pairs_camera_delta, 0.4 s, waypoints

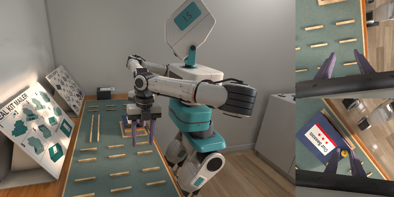R -38 128 902, -3 94 35, 83 22 -51, 31. L -20 180 709, -4 94 35, 97 -5 23, 60. Base. Camera 505, 3 -94 -35

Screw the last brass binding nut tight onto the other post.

R: position x=+0 y=+0 z=+0 rotation rx=+1.6 ry=-47.0 rz=-17.3 | base forward=+0 left=+0 turn_left=+0.0
